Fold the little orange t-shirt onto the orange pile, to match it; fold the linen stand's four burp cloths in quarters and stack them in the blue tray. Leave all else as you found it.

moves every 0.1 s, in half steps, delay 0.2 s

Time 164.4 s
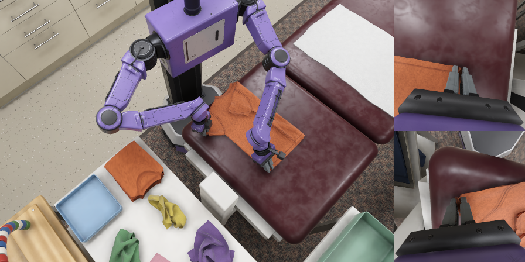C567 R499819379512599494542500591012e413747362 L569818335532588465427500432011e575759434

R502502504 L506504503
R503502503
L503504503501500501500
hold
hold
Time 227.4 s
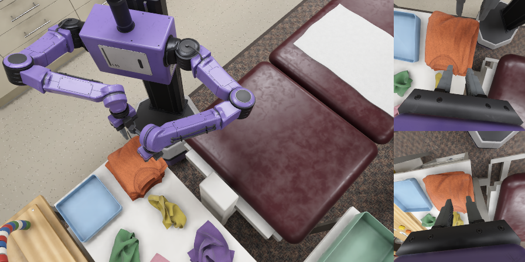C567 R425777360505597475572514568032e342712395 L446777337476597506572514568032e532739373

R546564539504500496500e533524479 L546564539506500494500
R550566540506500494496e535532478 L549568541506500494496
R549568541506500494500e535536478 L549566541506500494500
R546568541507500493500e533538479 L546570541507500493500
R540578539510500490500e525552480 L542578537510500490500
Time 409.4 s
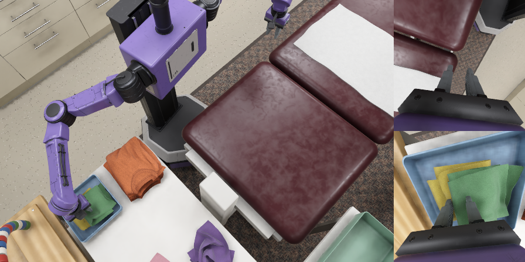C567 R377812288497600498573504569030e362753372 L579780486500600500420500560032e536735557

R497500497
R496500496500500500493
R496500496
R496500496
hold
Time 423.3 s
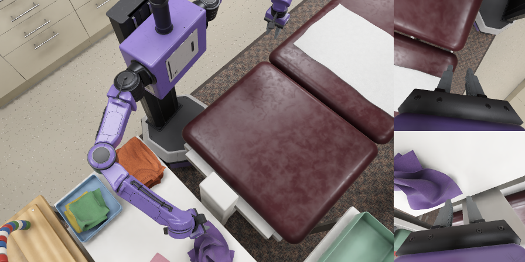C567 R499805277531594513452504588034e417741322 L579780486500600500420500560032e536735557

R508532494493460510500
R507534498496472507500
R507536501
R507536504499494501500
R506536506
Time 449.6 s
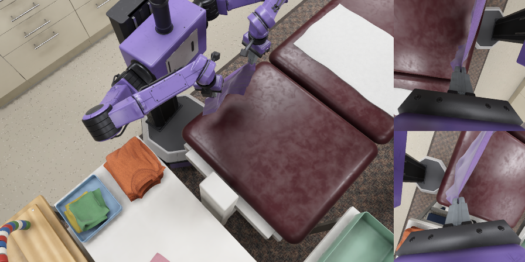C567 R509748389519597518596485478003e427696336 L548748425500600500432500573002e574725498

hold
hold
hold
R510512487499500499500 L510512490499500499500
R519522477497500497500 L521524478496500496500
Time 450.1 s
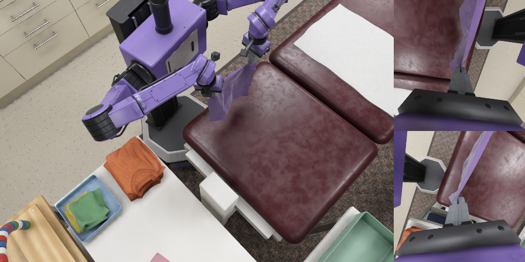C567 R509748389519597518596485478003e427696336 L548748425500600500432500573002e574725498

R528532468494498494500 L529534470494498494500
R532536467493498496500 L535536467493498493500
R533538462491498495500 L536538465493500493500
R536540460493500493500e518518487 L539540462493500493500e505528486
R539542457493500493500e519522485 L539542460493500493500
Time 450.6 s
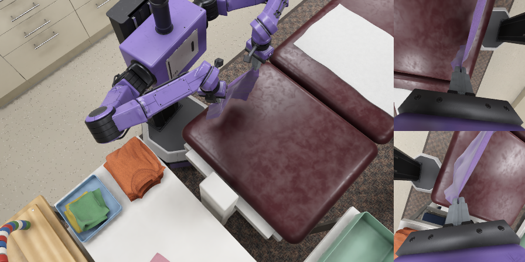C567 R514754384522597514596481479003e429698335 L553754420503600496432505573002e575728497

R541542454493500493500e519522485 L541544457493500493500
R541544454493498493500e520520488 L541544457494500492500
R540544455491498492500e520520488 L543544458493500490500
R541550454491498492500e522522488 L544552457491500492500
R543558452491500492500e525524488 L547560454491500492500
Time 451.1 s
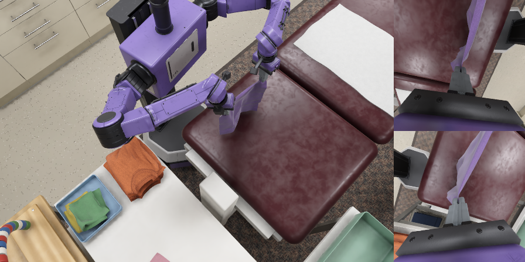C567 R523763375527596510595476480003e433702332 L561763411508599492432512572002e576734493

R546566449490500493500e528526488 L547566451491500492500
R546570449490498493500 L547568451491500492500
R546570449491498492500 L546568452491500492500
R544568451491498492500 L547568454491500492500
R543568450491500492500 L547568454491500492500
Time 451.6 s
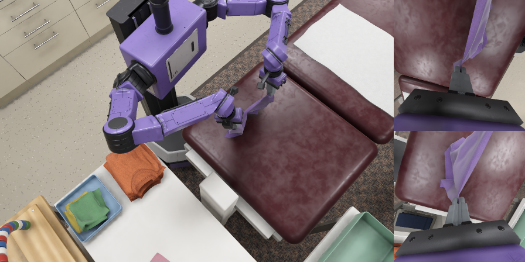C567 R533776365532595504593470482003e440707330 L571776401513598486433519572002e576741489

R544566448493500493500e531534491 L547568451493500493500
R548560444494500494500e534538491 L551560447494498494500
R554552438e537538494 L557552441
R558546434e544536498 L561546436
R559542435e542536499 L562542438
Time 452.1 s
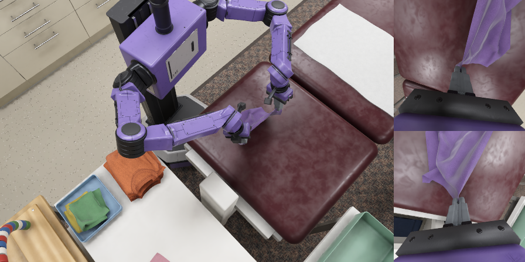C567 R543788354536593500592465482003e447714328 L581788390517597482433525570002e575747483

R559542435e544538500 L562542438
R557540438e544536503 L558540442
R539530454e530524504 L540530458
Re516516501
R504506490 L508506494
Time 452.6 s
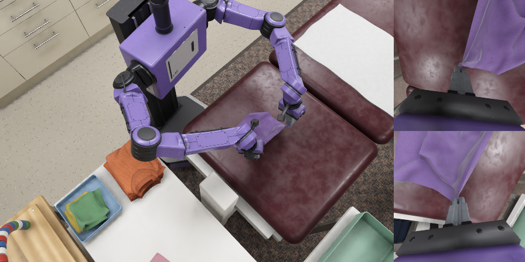C567 R555797341536593500592465482003e456721328 L593796377517597482433525570002e572750470

hold
hold
hold
R482482513500498503500 L485482516501500501500
R464460532502498504500 L467458535503500503500
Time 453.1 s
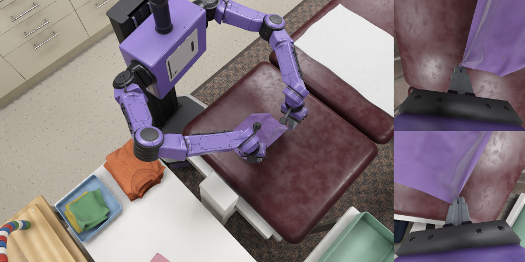C567 R556797340536593500592464482003e456721328 L594797376517597481434526570002e572750469

R452440548503498506500 L454440551504500504500
R446436554504500507500e462464499 L449436556507500504500
R447436552506500506500e460468501 L449436556507500504500
R447438549506500506500e460470501 L449438553507500507500
R447438549504498507500e462466505 L449438553507500507500
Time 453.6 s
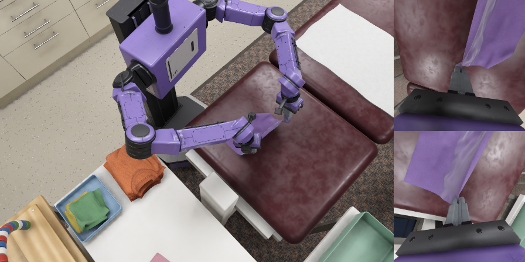C567 R547786349534594502593467482003e449714328 L585786385515597484433522571002e575745477

R447436552504498507500e465468505 L450436555507500507500
R446438554504498507500 L449438556
R447442552504498507500 L450442555506500506500e504476534
R446446551504498507500e466474509 L449444553
R449446551504498507500e468474511 L449446553507500504500
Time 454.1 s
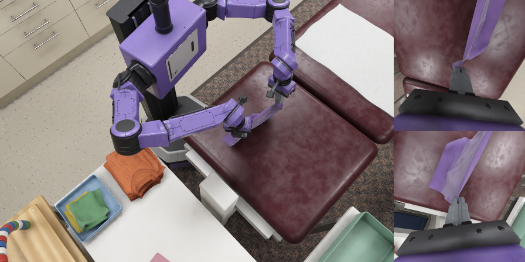C567 R536772361531595506594471481003e441707330 L575772397512598487433517572002e576738485

R447446552506500506500e468480511 L450446555507498504500
R447444552506500506500e469476512 L450442555507498504500
R447444552e469476512 L450444555506500506500
R453450546503498506500 L453450549
R478474520 L479474522
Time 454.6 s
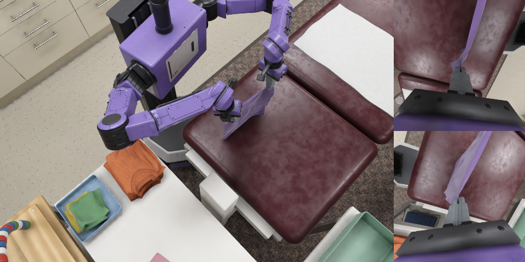C567 R526760372528596509594475479003e434702332 L564760408509599491432513572002e576732491

R507504490499498501500 L508502491500500500500
R530524465 L532526467499498499500
R543534452497498497500 L543534455497498497500
R550532445494498494500e527520490 L553532448494500494500
R555526439491500492500e529522489 L558526442491500492500
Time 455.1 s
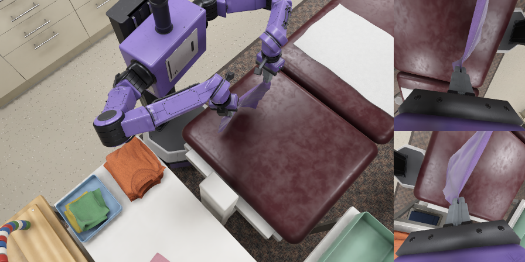C567 R526759371527596509595475480003e435701332 L565759407508599491432512572002e576732490

R561522434490500493500e532520492 L564524436491500492500
R562522432491500492500e531520494 L565522435493500490500
R546518449 L547518451
L525510474
L507504493497500497500
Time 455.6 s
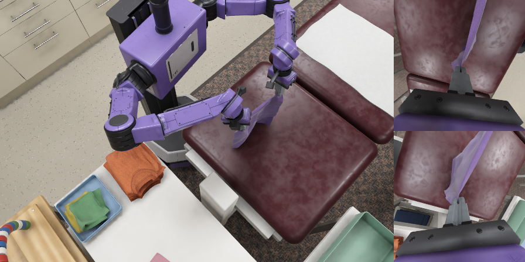C567 R538764358532595504593469481003e441705331 L577764394513598486433519572002e575734482

hold
R500500497
hold
hold
hold
